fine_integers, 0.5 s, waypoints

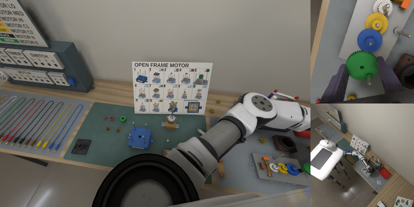R 263 -646 100, -1 0 -100, 96 30 -1, 46. Base. Head -9 52. Camera 244 -11 665, 61 -9 -79, -15 -99 0
26317,-64551,10038,-18582,-25213,56,4620,0,0,0,-1495,9091

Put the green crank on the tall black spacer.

26525,-64631,7349,-18573,-25216,52,3691,3,-1,0,-1509,9091
